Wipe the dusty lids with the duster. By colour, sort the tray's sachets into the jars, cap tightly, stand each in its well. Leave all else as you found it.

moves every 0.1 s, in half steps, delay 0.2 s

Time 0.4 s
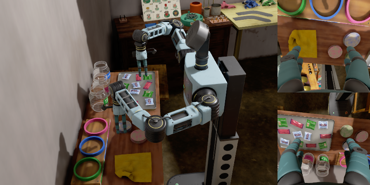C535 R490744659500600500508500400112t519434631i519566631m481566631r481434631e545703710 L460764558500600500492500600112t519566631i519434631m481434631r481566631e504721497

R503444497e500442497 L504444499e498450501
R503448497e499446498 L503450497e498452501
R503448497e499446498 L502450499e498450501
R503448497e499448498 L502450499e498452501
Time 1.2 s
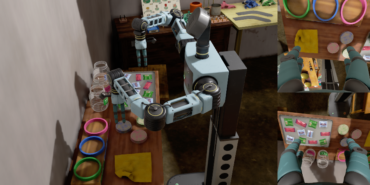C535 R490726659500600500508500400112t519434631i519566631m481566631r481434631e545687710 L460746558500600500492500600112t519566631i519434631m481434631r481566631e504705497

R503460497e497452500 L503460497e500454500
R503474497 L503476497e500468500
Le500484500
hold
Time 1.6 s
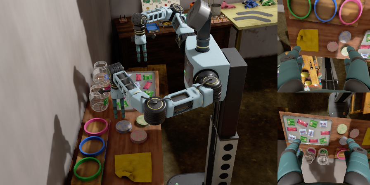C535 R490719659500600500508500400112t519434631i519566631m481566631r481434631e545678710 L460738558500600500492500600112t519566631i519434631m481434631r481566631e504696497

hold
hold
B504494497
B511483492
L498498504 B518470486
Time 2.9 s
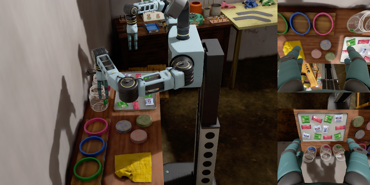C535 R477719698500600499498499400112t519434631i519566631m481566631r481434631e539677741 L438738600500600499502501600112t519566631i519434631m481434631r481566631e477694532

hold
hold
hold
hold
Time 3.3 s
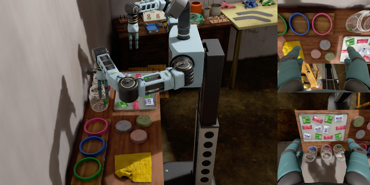C535 R479717696500600500497500400112t519434631i519566631m481566631r481434631e539676742 L439738599500600500503500600112t519566631i519434631m481434631r481566631e476694534

hold
hold
hold
hold
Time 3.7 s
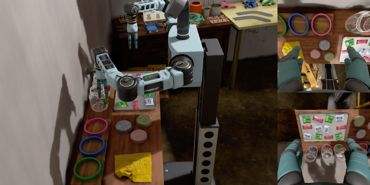C535 R478718698500600500497500400112t519434631i519566631m481566631r481434631e539677743 L438738601500600500503500600112t519566631i519434631m481434631r481566631e476694535

hold
hold
L507508489t500495500i500505500m500505500r500495500
L516518473t500488500i500512500m500512500r500488500
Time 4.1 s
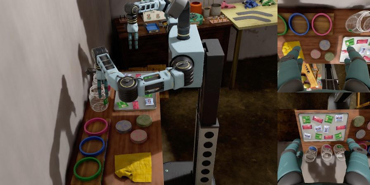C535 R478718697500600500497500400112t519434631i519566631m481566631r481434631e539677743 L438738600500600500503500600112t519566631i519434631m481434631r481566631e476694535

L528534447t500488500i500512500m500512500r500488500
L537548426500498500500t500489500i500511500m500511500r500489500
L544560413t500489500i500511500m500511500r500489500
L547566404t500489500i500511500m500511500r500489500
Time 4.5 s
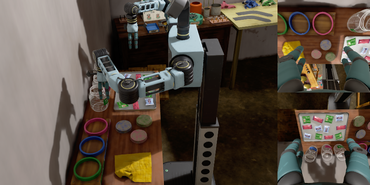C535 R478718698500600500497500400112t519434631i519566631m481566631r481434631e539677743 L440741597500600500503500600097t519556631i519443631m481443631r481557631e477696530

L549570403500498500500t500489500i500511500m500511500r500489500
L549570403t500490500i500511500m500511500r500489500
L550570402499496498500t500496500i500504500m500504500r500496500
L550568402t500496500i500504500m500504500r500496500
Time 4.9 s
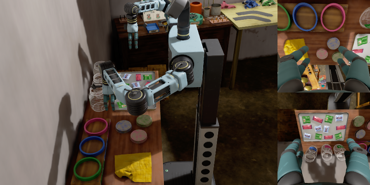C535 R478718697500600500497500400112t519434631i519566631m481566631r481434631e539677743 L447752581500600500502500600072t519543631i519455631m481455631r481545631e487700515

L550570402i500504500m500504500r500496500
L549570403500498500500t500488498i500518497m500518497r500482497
L550570405t500496499i500506499m500506499r500494499
L550568405500498500500t500502500i500499500m500499500r500501500
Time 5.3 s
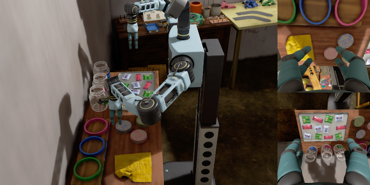C535 R478718697500600500497500400112t519434631i519566631m481566631r481434631e539677743 L455764565500600500500500600060t519537631i519461631m481461631r481539631e500703503

L550568405500498500500
L549568403
L548568406499498498500t500501500
L545562411
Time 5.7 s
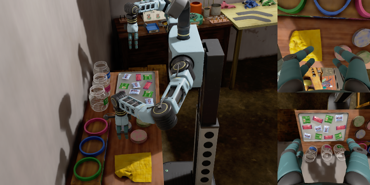C535 R478718697500600500497500400112t519434631i519566631m481566631r481434631e539677743 L463776548500600500499500600053t519535631i519466631m481466631r481534631e515702495

L537550429500498500500
L527534448
L516518473
hold
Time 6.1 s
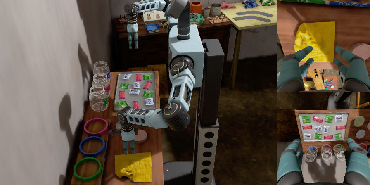C535 R478718697500600500497500400112t519434631i519566631m481566631r481434631e538676743 L471787533500600500498500600056t519536631i519464631m481464631r481536631e526700491

L503502497
hold
hold
hold
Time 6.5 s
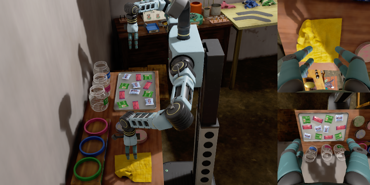C535 R478718697500600500497500400112t519434631i519566631m481566631r481434631e538676742 L473790529500600500498500600056t519536631i519464631m481464631r481536631e528699490

hold
hold
L503498500
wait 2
R501500502
R498506504497496500500
R492516512493490501500
R484530519486480502500e506546510
R477550525480470504500e502566509
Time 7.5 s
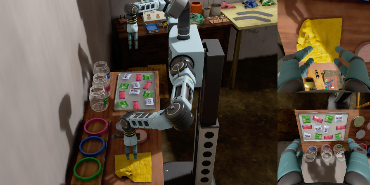C535 R477719698500600498499498400112t519434631i519566631m481566631r481434631e538678743 L473790529500600500498500600056t519536631i519464631m481464631r481536631e528699490

R468570524475458505500
R462594514471446506500e487602503
R456618495471432509500e474618494
R453638467471416512500e456634480
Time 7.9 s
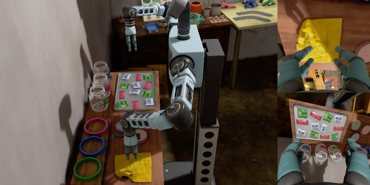C535 R473728701500599486518487402112t519434631i519566631m481566631r481434631e539687744 L473790529500600500498500600056t519536631i519464631m481464631r481536631e528699490

R452652428472398516500e438638464
R452660386473382521500e418634444
R456656348477366525500e402620426
R466646319483354530500e388600409
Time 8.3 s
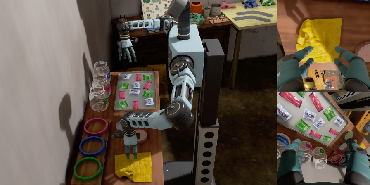C535 R465751695506595469564473428112t519434631i519566631m481566631r481434631e533709742 L473790530500600500498500600056t519536631i519464631m481464631r481536631e528699490

R478628303489344536500e382578396
R491610299496340538500e381554386
R502590311501338538500e386532379 L503498500
R506574332508342540500e397512380
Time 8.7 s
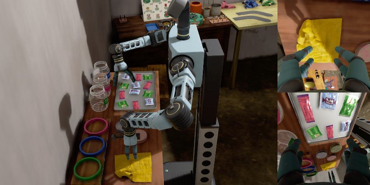C535 R459776664518594470598483506112t519434631i519566631m481566631r481434631e514728727 L473790529500600500498500600056t519536631i519464631m481464631r481536631e528699490

R507558360514352538500e411496387
R503546390517366535500e426484398
R499534416519384531500e440480412
R497522442518408524500e456480430
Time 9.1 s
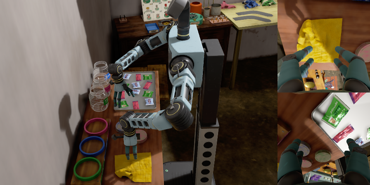C535 R459790635514599495548497588112t519434631i519566631m481566631r481434631e493731702 L473790529500600500498500600056t519536631i519464631m481464631r481536631e528699490

R497514463516434518500e470484449
R497506481509460511500
hold
hold
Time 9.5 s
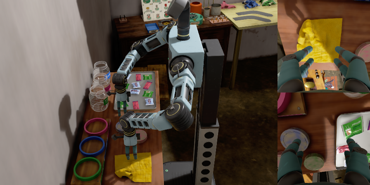C535 R458794627502600508507492599112t519434631i519566631m481566631r481434631e488728693 L473790529500600500498500600056t519536631i519464631m481464631r481536631e528699490

hold
hold
hold
hold
hold
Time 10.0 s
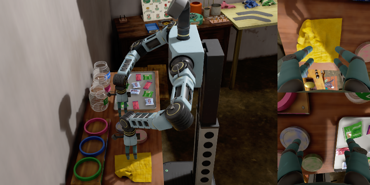C535 R458794626501600509503491600112t519434631i519566631m481566631r481434631e487728692 L473790529500600500498500600056t519536631i519464631m481464631r481536631e529699490

R504498502
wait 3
R503500503 L503516503
L503536503498498501500
L503562503
L503580503
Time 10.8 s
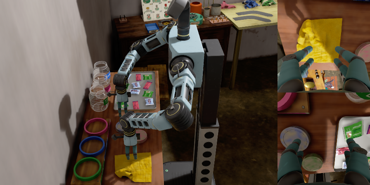C535 R458794626501600509503491600112t519434631i519566631m481566631r481434631e487728692 L473790529500600500498500600056t519536631i519464631m481464631r481536631e528699490

L501582504
L503572503e463528516
L503550503e474520512
L501532502
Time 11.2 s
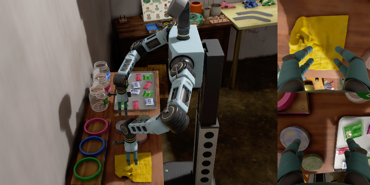C535 R458794626501600509503491600112t519434631i519566631m481566631r481434631e487728692 L473803530500600500497500600056t519536631i519464631m481464631r481536631e523704492

hold
L503506500
hold
hold
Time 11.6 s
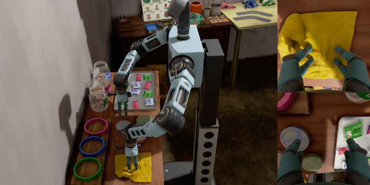C535 R458794626501600509503491600112t519434631i519566631m481566631r481434631e487728692 L473810530500600500497500600056t519536631i519464631m481464631r481536631e520707494

Lt500495500i500505500m500505500r500495500
hold
Lt500495500
Lt500495500i500505500m500505500r500495500
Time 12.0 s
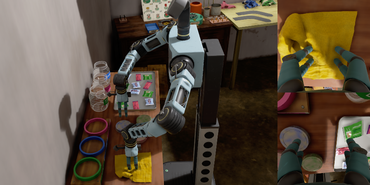C535 R458794626501600509503491600112t519434631i519566631m481566631r481434631e487728692 L473810530500600500497500600052t519534631i519465631m481465631r481535631e520707494

Lt500495500i500505500m500505500r500495500
Lt500495500i500505500m500505500r500495500
Lt500495500i500505500m500505500r500495500
Lt500495500i500505500m500505500r500495500
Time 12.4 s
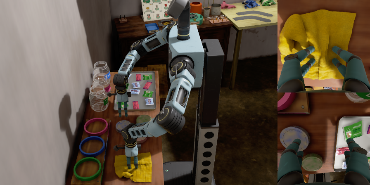C535 R459794626501600509503491600112t519434631i519566631m481566631r481434631e487728692 L473810530500600500497500600042t519528631i519470631m481470631r481531631e520707494

Lt500495500i500505500m500505500r500495500
Lt500495500i500505500m500505500r500495500
Lt500495500i500505500m500505500r500495500
Lt500495500i500505500m500505500r500495500
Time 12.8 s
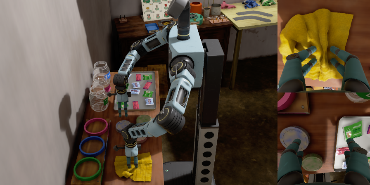C535 R458794626501600509503491600112t519434631i519566631m481566631r481434631e487728692 L473810530500600500497500600032t519522631i519475631m481474631r481526631e520707494

Lt500495500i500505500m500505500r500498500
Lt500495500i500505500m500505500r500501500
Lt500495500i500505500m500505500
Lt500495500i500505500m500505500
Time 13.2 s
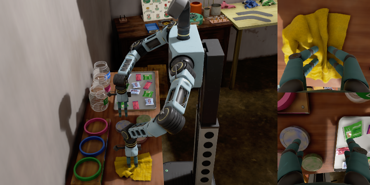C535 R458794626501600509503491600112t519434631i519566631m481566631r481434631e487728692 L473810530500600500497500600021t519517631i519480631m481479631r481522631e520707494

Lt500495500i500505500m500505500
Lt500495500i500505500m500504500
Lt500495500i500505500m500504500
Lt500495500i500505500m500504500
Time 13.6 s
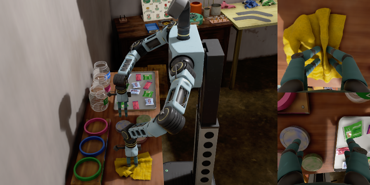C535 R458794626501600509503491600112t519434631i519566631m481566631r481434631e487728692 L473810530499600500497500600010t519511631i519485631m481484631r481523631e520707494

Lt500495500i500505500m500504500
Lt500495500i500505500m500504500
L504502502499500498500t500495500i500505500m500504500
Lt500500499i500501499m500504500
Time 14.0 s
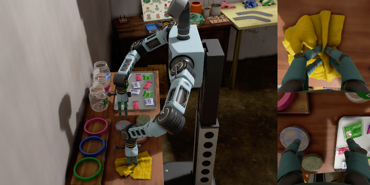C535 R458794627501600509503491600112t519434631i519566631m481566631r481434631e487728692 L473810530499600500497500600000t518506631i519489631m481488631r481523631e520707494

Lt500500499i500501499m500504500
L503504500t500489495i500516493m500512495r500486496
Lt500480489i500529484m500524485r500471488
Lt500473483i500538473m500531476r500463480
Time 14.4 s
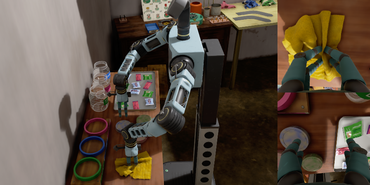C535 R458794626501600509503491600112t519434631i519566631m481566631r481434631e487728692 L473810530500600499497501600000t519506631i519489631m481493631r481524631e520707494

Lm500525480r500471483
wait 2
L503490500
L503474500
L501444502
L503418503
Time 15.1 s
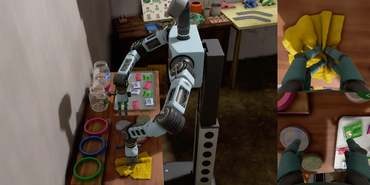C535 R458794626501600509503491600112t519434631i519566631m481566631r481434631e487728692 L473810530500600499497501600000t518505631i519489631m481499627r481515628e520707494

L503398503
L503386503
L504382505500498500500
L503384513500494500500
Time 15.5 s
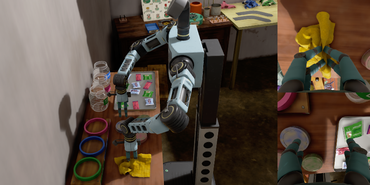C535 R458794626501600509503491600112t519434631i519566631m481566631r481434631e487728692 L473798530500600499497501600000t518505631i519489631m481499627r481515628e525702491

L504406536500478500500
L508432564502460499500
L510462594500442497500
L512484616500428497500
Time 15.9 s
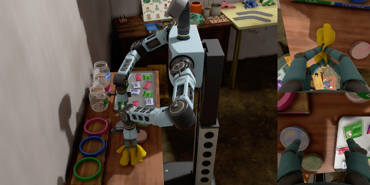C535 R459794626501600509503491600112t519434631i519566631m481566631r481434631e487728692 L473779532499600499492500600000t518505631i519489631m481499627r481515628e531696490

L514496630499420498500
L515502635500416500500e402542539
L515502635500414500500
L517502633501414502500
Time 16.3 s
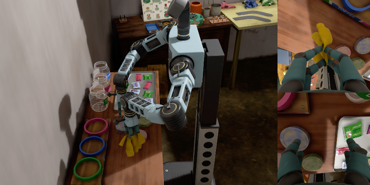C535 R458794626501600509503491600112t519434631i519566631m481566631r481434631e487728692 L474774550501600499455501589000t518505631i519489631m481500627r481515628e521701492

L517502633500414500500
L517502633500416500500
L515502632501418502500
L514502625501422502500e427548596
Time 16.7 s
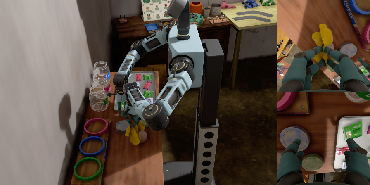C535 R458794626501600509503491600112t519434631i519566631m481566631r481434631e487728692 L477775572501600499417501556000t517505631i519489631m481500627r481515628e503709502

L512502600501436502500e445536584
L510500573500452500500
L507500542503472500500
hold
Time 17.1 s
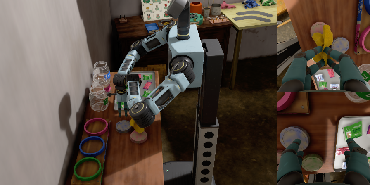C535 R458794627501600509503491600112t519434631i519566631m481566631r481434631e487728692 L478776593501600499401501514000t517505631i519490631m481500627r481514628e490718519

hold
hold
hold
hold
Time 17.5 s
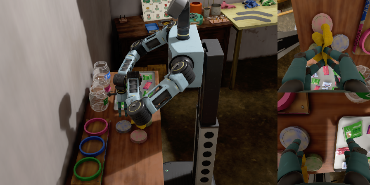C535 R458794627501600509503491600112t519434631i519566631m481566631r481434631e487728692 L479776599501600500400501502000t517505631i519490631m481500627r481514628e488720523

hold
hold
hold
hold
